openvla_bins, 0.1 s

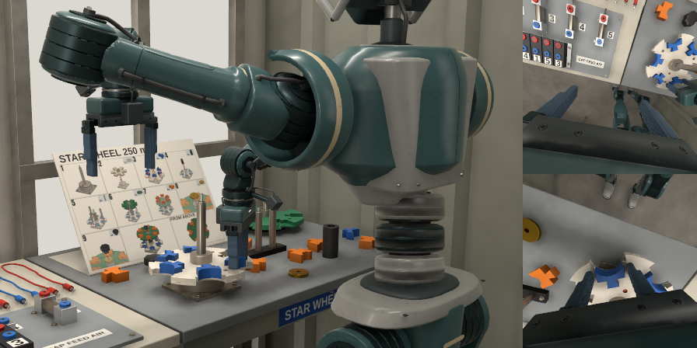R -49 181 1513, -1 98 18, -25 17 -95, 59. L -246 -15 1255, -1 98 18, 71 -12 70, 110. Base. Camera 527, 1 -98 -18

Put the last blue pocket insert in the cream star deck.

130 122 129 128 136 129 136 128 128 128 128 128 128 255 128 128 128
